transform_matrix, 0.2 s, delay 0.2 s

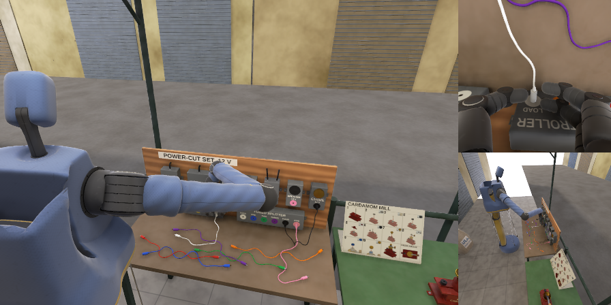R 744 -394 75, 16 -2 -99, 10 99 0, 21, tips 0 -23 158, 15 21 160, -15 21 160. Base. Camera -593 -644 1197, 88 11 -46, 11 -99 -1
matrix: -0.981 0.102 0.164 0.744 0.100 0.995 -0.020 -0.394 -0.165 -0.003 -0.986 0.075; gripper: 0.021; thumb: 0.000 -0.023 0.158; index: 0.015 0.021 0.160; middle: -0.015 0.021 0.160
base: 0.000 0.000 0.000

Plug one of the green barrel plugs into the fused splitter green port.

matrix: -0.953 -0.264 0.149 0.685 -0.262 0.964 0.036 -0.381 -0.153 -0.005 -0.988 0.088
